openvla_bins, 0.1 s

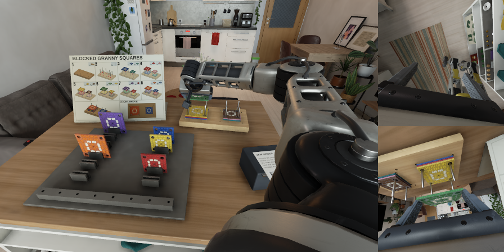R 36 -127 753, 12 20 97, -99 -9 14, 97. L -397 286 -53, 0 83 56, 60 -45 66, 110. Base. Head -53 34. Camera 448, 0 -83 -56

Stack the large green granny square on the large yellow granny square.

128 131 130 128 128 128 202 128 128 128 128 128 128 255 128 128 128 128 128
